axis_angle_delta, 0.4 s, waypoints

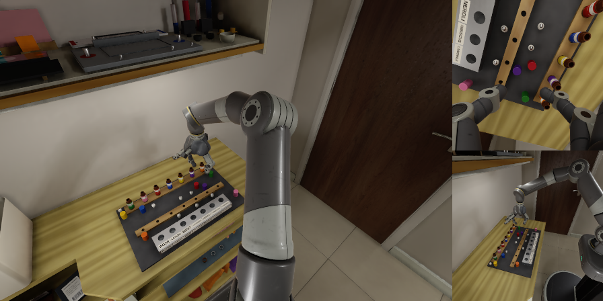R 661 -172 158, 4 2 -100, 92 39 4, 54, tips 0 -47 176, 30 124 158, 0 31 178, -30 124 158. Base. Camera 11 110 841, 64 -42 -64, -56 -83 0

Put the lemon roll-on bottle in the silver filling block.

position: 7.2 7.0 -4.8; rotation: 0.00 -0.10 -0.99 16.3; gripper: 3.2; thumb: 0.0 1.6 -0.1; index: 0.0 0.1 -0.1; middle: 0.0 -1.1 -0.3; ring: 0.0 0.1 0.0
base: 0.0 0.0 0.0
